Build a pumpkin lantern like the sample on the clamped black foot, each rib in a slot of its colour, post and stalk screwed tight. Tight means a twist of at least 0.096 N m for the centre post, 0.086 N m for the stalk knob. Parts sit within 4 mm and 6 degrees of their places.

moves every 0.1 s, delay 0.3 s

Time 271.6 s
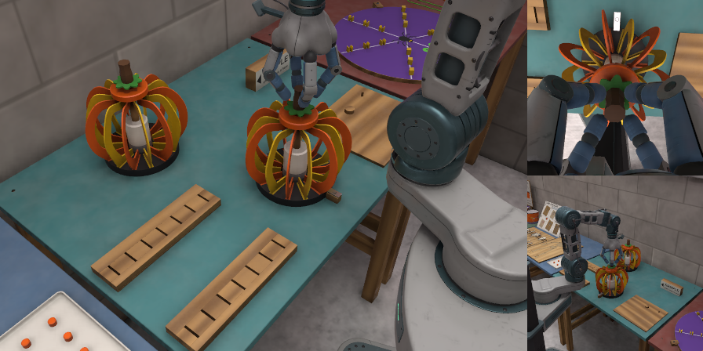C543 R518630448500600500598500517040t500470657i530500658m500529657r471500658e569548400

R500480500e505500500
R501468501
R507464506
R514467512
R523477520
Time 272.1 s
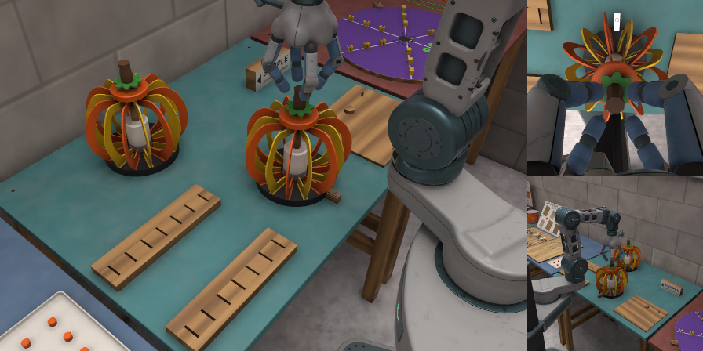C543 R518620448500600500598500518040t500471657i530500658m500529657r471500658e571548399

R532488527
R537496531
R536499530
R529500524
R519500517
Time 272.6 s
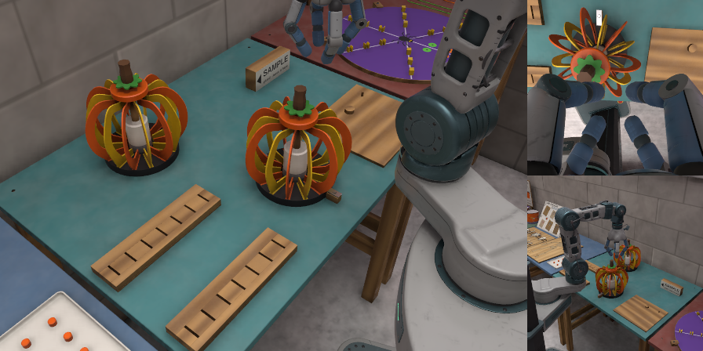C543 R533611461500600500598500517040t500471657i530500658m500529657r471500658e574548401

R511500509
hold
R501500500
R499500500
hold
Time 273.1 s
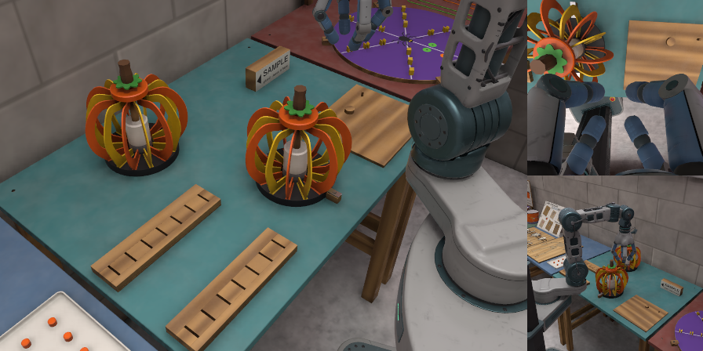C543 R541612467500600500598500517040t500471657i530500658m500529657r471500658e576548404

hold
hold
hold
hold
hold
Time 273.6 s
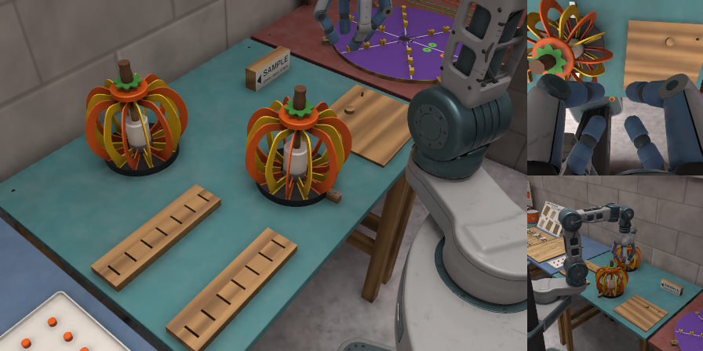C543 R541612467500600500598500518040t500471657i530500658m500529657r471500658e576548404

hold
hold
hold
hold
hold
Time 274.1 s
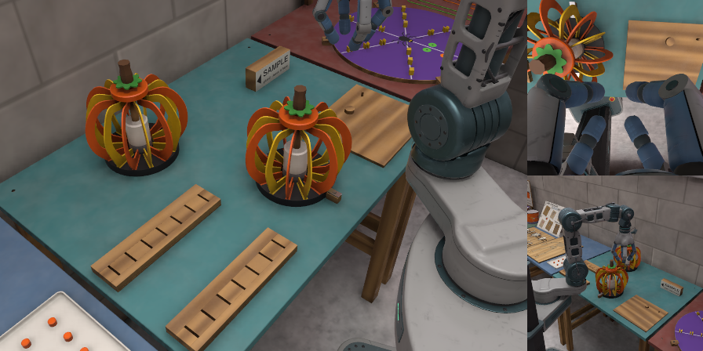C543 R541612467500600500598500518040t500471657i530500658m500529657r471500658e576548404

done
